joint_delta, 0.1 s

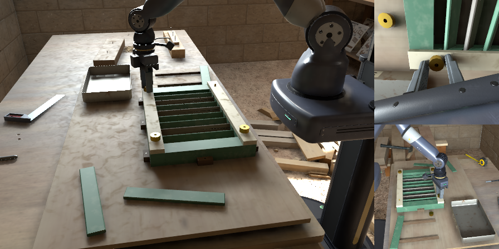R joints 23 55 72 0 53 137, 547 -210 94, 0 0 -100, -34 94 0, 33. Torso joints 519. Base. Camera 564 835 520, -13 -87 -48, -99 15 0

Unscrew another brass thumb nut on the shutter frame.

R500501498499503559500 B500500500
